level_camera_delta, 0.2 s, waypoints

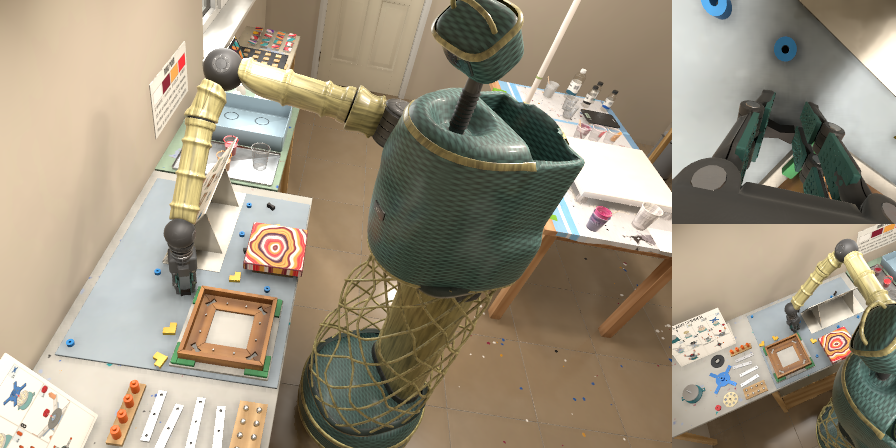R -287 1230 946, 0 100 0, 96 0 28, 31. Base. Camera 2067, 11 68 72, 99 -16 0

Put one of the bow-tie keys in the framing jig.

R500482500500500500469
